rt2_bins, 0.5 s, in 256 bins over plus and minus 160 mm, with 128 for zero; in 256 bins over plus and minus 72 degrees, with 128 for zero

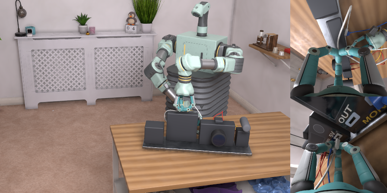R 516 289 44, 59 79 -14, -9 -10 -99, 3, tips 0 -19 145, 4 1 146, -5 1 146. L 624 225 180, 0 0 -100, -71 -71 0, 0, tips 0 8 133, 6 -4 133, -7 -4 133. Base. Camera 1995 964 854, -76 -54 -36, -58 81 2

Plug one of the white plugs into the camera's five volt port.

0 130 133 129 129 128 128 167 128 128 128 128 128 128 128 128 128 128 128 125 128 128 128 233 128 128 128 128 128 128 128 128 128 128 128 128
